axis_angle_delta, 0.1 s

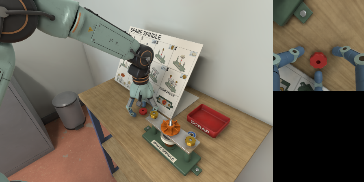R 486 -15 17, -1 0 -100, -25 97 0, 63, tips 0 -40 147, 34 19 147, -34 19 147. Base. Camera 183 -404 486, 47 65 -59, 77 -63 -9

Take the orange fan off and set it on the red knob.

position: 0.0 0.0 0.0; gripper: 6.6; thumb: 0.0 -0.1 0.0; index: 0.2 0.1 0.0; middle: -0.1 0.1 0.0
base: 0.0 0.0 0.0
